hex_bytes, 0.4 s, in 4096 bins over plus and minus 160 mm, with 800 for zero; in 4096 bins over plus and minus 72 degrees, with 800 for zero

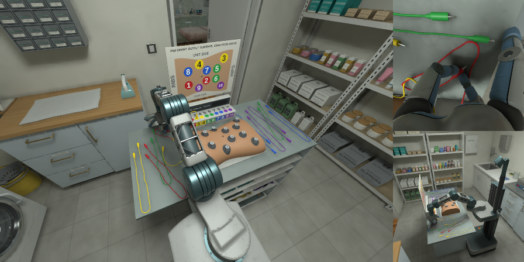R -204 670 676, 0 100 0, 26 0 96, 6, tips 0 -12 157, 116 0 144, 0 13 157, -116 0 144. Base. Camera 1570, 0 71 70, 100 0 0

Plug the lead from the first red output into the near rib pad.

7FF7FB516800800800FFF8008008007E780081D80080080082580081D800800800
